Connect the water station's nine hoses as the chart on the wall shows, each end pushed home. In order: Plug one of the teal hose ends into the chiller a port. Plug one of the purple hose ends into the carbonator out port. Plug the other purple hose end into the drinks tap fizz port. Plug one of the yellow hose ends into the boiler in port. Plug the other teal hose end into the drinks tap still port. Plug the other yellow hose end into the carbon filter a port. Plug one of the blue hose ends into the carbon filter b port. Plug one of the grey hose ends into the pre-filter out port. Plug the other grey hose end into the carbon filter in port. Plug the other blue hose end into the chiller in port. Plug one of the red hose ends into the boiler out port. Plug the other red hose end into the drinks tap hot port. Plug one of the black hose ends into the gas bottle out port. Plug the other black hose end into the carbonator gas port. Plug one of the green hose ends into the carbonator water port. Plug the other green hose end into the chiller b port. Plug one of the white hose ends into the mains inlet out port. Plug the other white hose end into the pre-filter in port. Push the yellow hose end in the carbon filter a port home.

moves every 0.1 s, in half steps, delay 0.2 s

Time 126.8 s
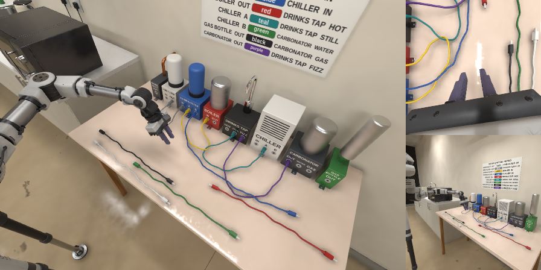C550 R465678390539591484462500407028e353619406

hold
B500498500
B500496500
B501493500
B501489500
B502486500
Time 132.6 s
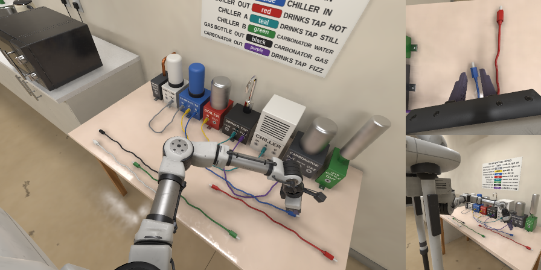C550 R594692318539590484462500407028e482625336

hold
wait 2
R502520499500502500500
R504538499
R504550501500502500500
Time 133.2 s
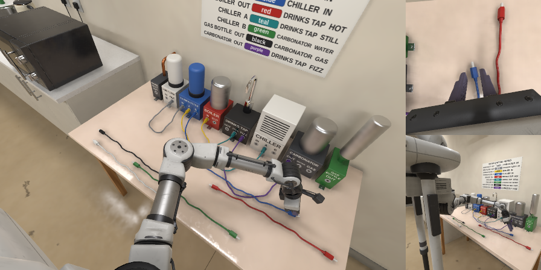C550 R594694318539590484462500407028e482627336

R502548501500502500500e510518497
R500538500e508512498
R501524502e506508498
R500512500e504508499
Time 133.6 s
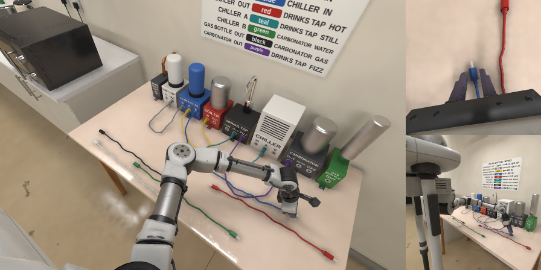C550 R595703318539591483461500408028e484632335

Re502504499
hold
hold
R500500500500500500472
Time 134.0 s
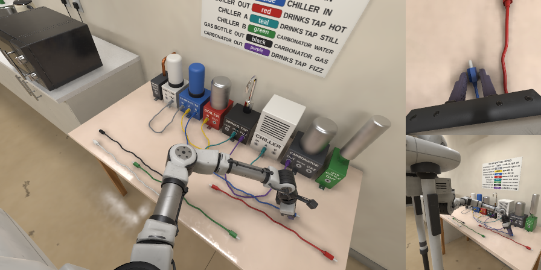C550 R595707318539591483461500408028e484633335

hold
hold
hold
hold
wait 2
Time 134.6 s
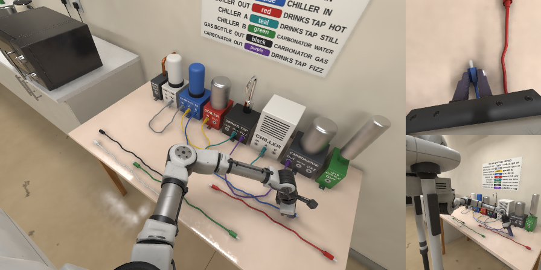C550 R595706318539591483461500408017e484633335

hold
R499482502
R497462505500498500500
R493438514500492500500
R486424526500484500500e476456504
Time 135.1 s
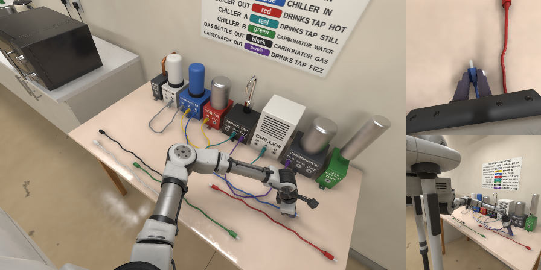C550 R595704319539591483461500408017e484633335

R476416548500472500500e462444506
R464416568500460500500e451444503
R454436583498450501500e446454500
R450454592498444501500e443456497
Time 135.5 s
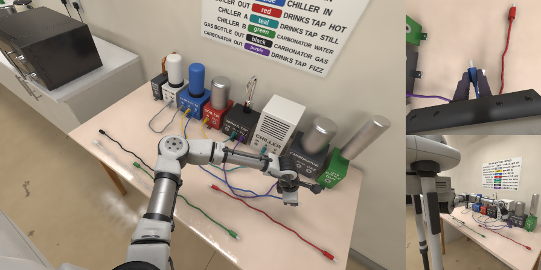C550 R591688327541591490476500403017e479624336

R447476597500442500500e449468495
R446488598500442500500e459476494
R446500598499442498500e465482495
R444508598500440500500
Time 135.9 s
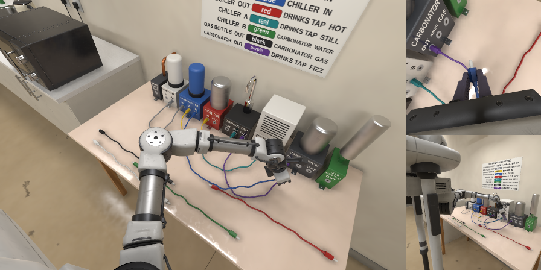C550 R580679346542590507517500402017e467615336

R442520601500440500500
R445530602502442499500e489502499
R449544601502448499500e496514501
R458552596500454500500e509524504
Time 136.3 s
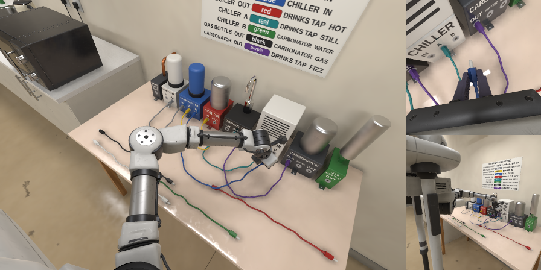C550 R568682368535590524558499419017e461613335

R474556581500466500500
R493550566502478499500
R506534544502490499500
R512518528
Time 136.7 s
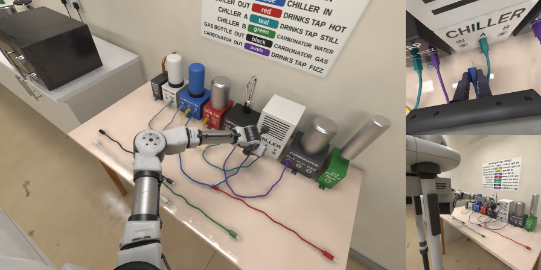C550 R561693387526590534580500439017e462618335

R508506514
R503502503500500500500
hold
hold
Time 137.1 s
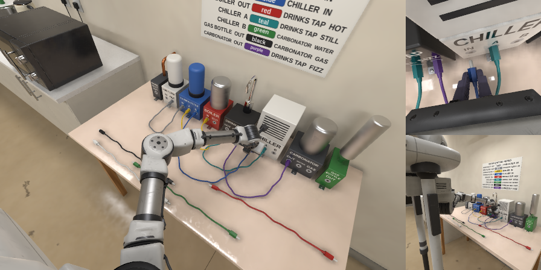C550 R562697392526590535581500442017e467622336

R502500499
R504500501
R507500504500498500500
R507500504
R509500504
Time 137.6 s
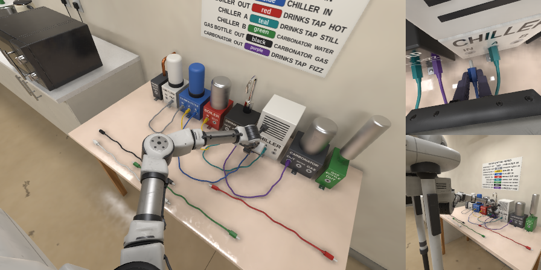C550 R563697392525590535581500442017e467622336

R509500504
R508500506500498500500
R506500509
R506500509
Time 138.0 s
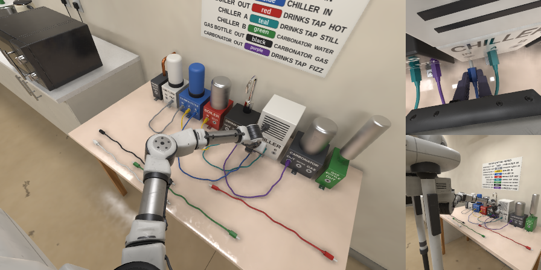C550 R565697393525590535582500443017e469623336

R506498509
R506498509
R506500509e508496500
R507500511e511498501
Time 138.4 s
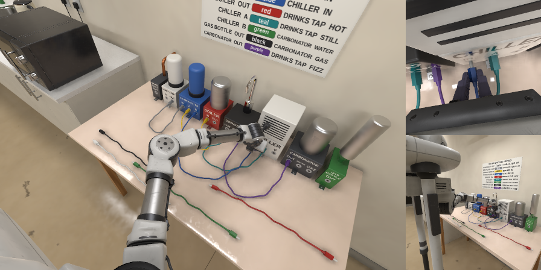C550 R566697395525590536582500443017e471624336

R509500512e510500499
R510500514
R509500512
R510500514
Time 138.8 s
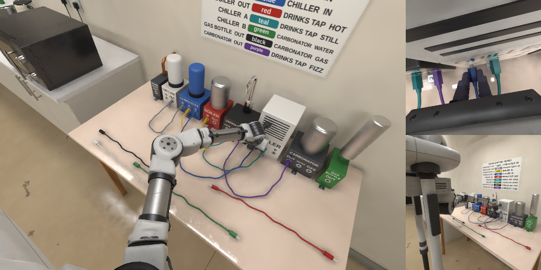C550 R567697397524590535582500443017e474624336

R513500517
R513500519
R512500515
R509500512
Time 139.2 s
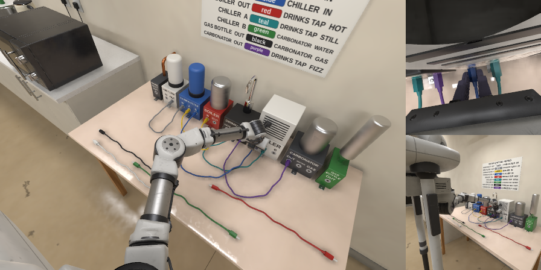C550 R568697398524591534582500443017e476624336

R506500509
R505500505
R502500501
R499500498
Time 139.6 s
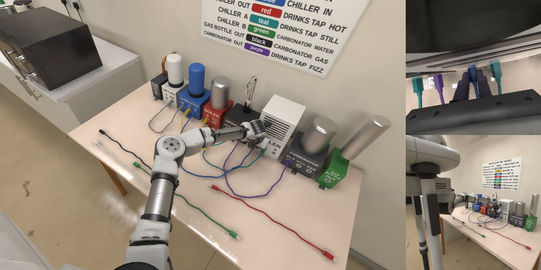C550 R568697398524591534582500443017e476624336

hold
hold
R502500499500500500511
hold
R502500501
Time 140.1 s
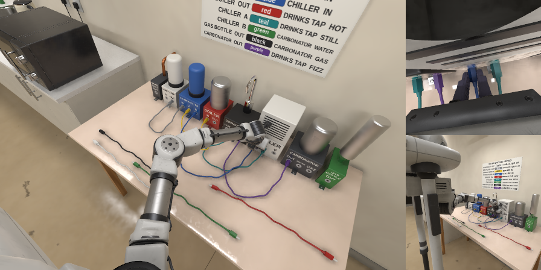C550 R568697398525590536582500443017e475624336

hold
hold
R498500501
hold
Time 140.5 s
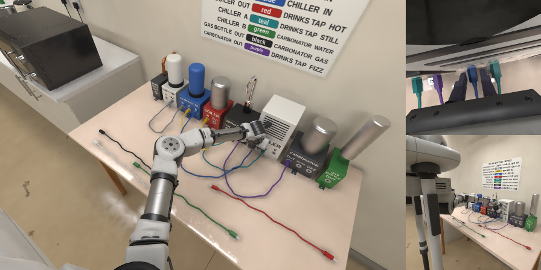C550 R568697398524590536582500443028e475624336

hold
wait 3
R498500501
hold
hold
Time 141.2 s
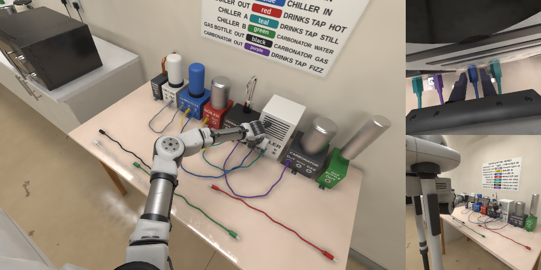C550 R568697398525590536582500443028e475624336

hold
R497482497
R491462490500498500500e485472500
R479444477500484500500e475456499
R465442462500468500500e468446496
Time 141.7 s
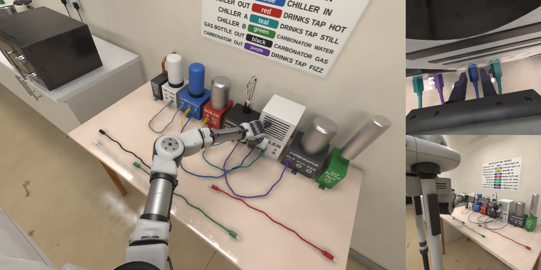C550 R567696398525590536582500443028e474624336

R452456453498454499500e467446494
R447476448498444501500e471462493
R444490447498440501500e480474495
R444498445498440501500e482476495
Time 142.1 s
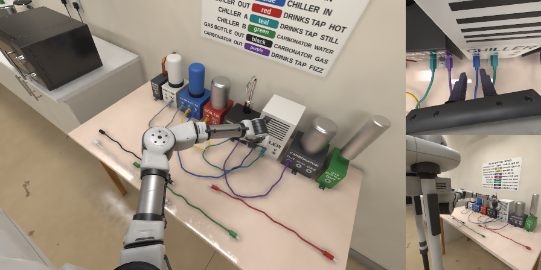C550 R560684391517590540592500462028e468613336

R442504445498440501500e486480495
R441508443498440501500e491486496
R441510441496440501500e489492497
R441512441496440501500e491498498
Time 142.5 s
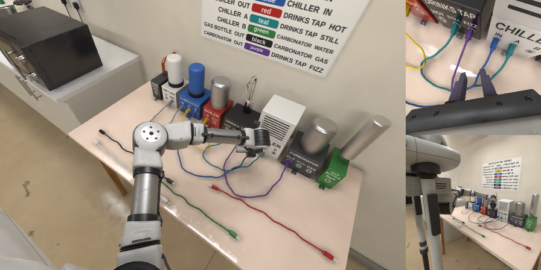C550 R548683379499590544600499505028e464608335

R440514440498440501500e489502499
R440518438498438501500e487504499
R439520436498438501500e485510500
R439524436498440501500e479514499
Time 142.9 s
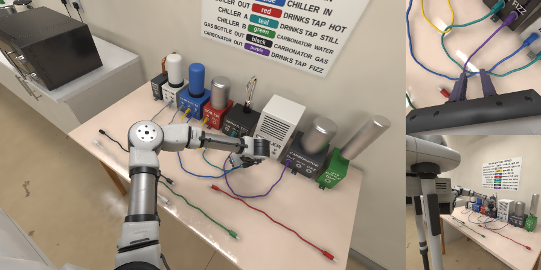C550 R537684369483590539591499542028e461607334

R442528437498446501500e475518499
R447530442498454501500e470520498
R459528455498468501500e479516497
R471524470498480501500
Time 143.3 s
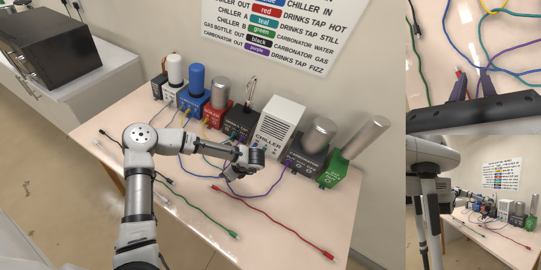C550 R523689354467590526561499579028e456609334

R485514483498490501500
hold
hold
hold
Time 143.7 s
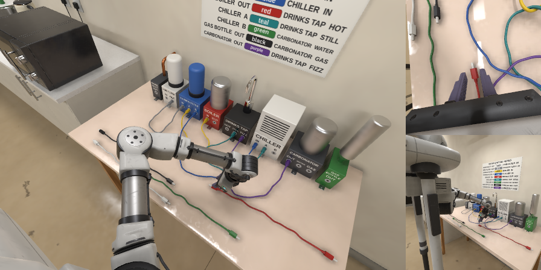C550 R517694346463591520546500589028e453612333

R501520502
R501538502500502500500
R501548502
R500548500
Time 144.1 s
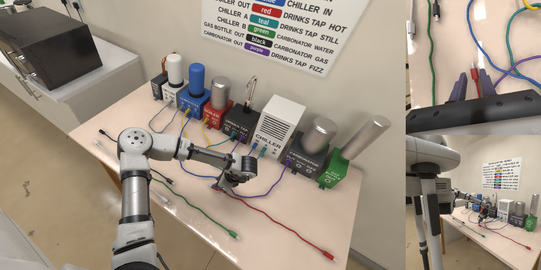C550 R516697346462591519546500589028e453613333

R500536500e507514502
R500524500
hold
R500504500
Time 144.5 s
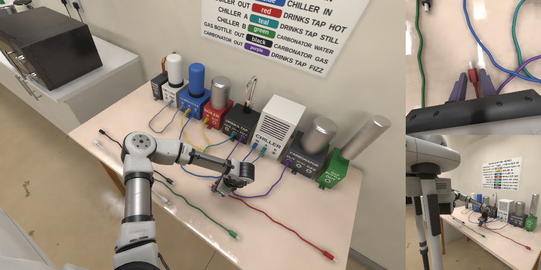C550 R516705346463591520547500588028e454618334

hold
hold
R500500500500500500472
hold
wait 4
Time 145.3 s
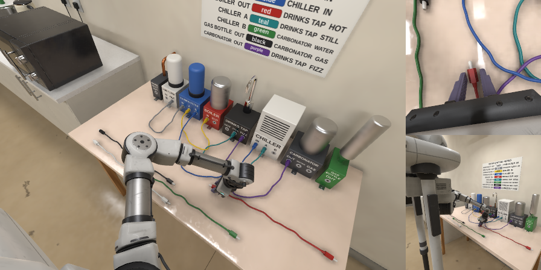C550 R516706346463591520547500588028e455619334

hold
hold
R501482502500502500500
R500460506500504500500
R498436517500510500500
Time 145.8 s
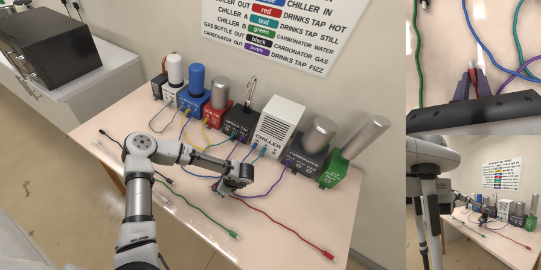C550 R516706346463591520547500588018e455619334

R496420532500520500500e478446489
R494414555500534500500e473438484
R491418575500548500500e466444480
R489438588502556499500e459460478
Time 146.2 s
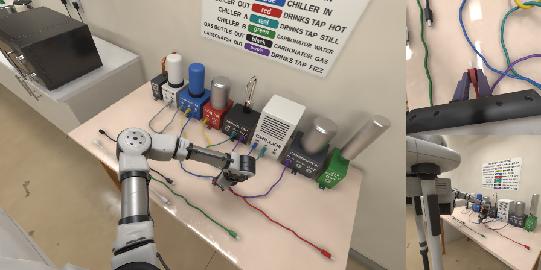C550 R516694350465591523554500584018e451612333

R490456592502560499500e459476480
R490472594502560501500e462490483
R492484591502560501500e465500487
R490492592502560499500e468506488
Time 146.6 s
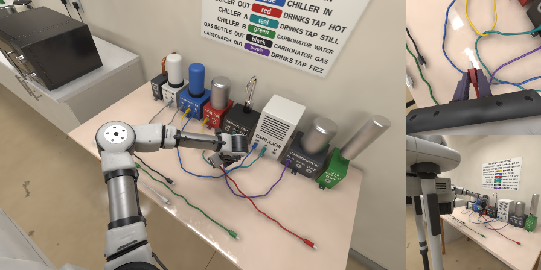C550 R514680368476591534582500557018e443602329

R490498592502560499500
R489506590500562500500
R489512590500562500500
R490520592502560499500e490538503
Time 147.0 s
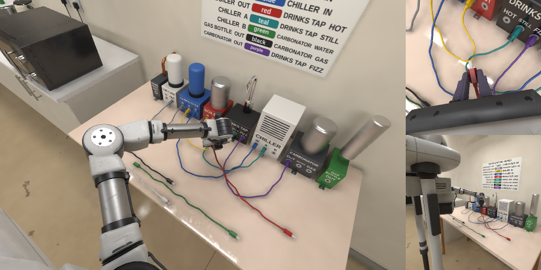C550 R512678388493591542599500517018e437604326

R490528594502558499500e502546508
R492542593502558499500e519560518
R494556593502554499500
R499558581502540499500
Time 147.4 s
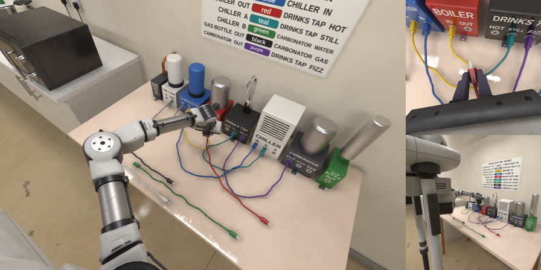C550 R510682407512591540596500472018e435612327

R507554564502526499500
R514540544502514499500
R516524527500506500500
R509510512
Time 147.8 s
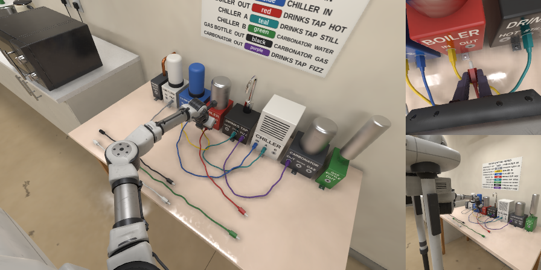C550 R509694424524591535583499444018e444626331

hold
R502500499
hold
hold
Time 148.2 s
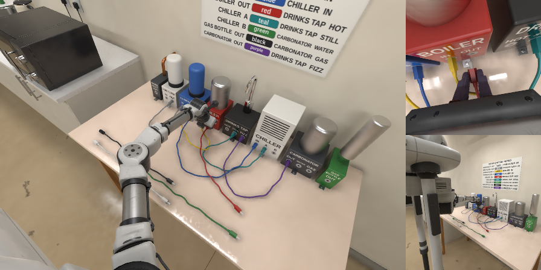C550 R511697428525591534581500442018e449629333

hold
R502502499
R506502500
R509502502
R509502502
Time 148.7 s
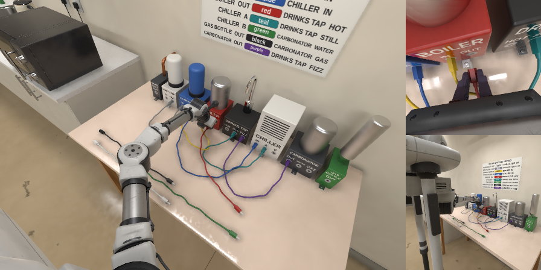C550 R512697428525591534581499442018e449629333

R507502502
R507502504
R507500504
R508500506
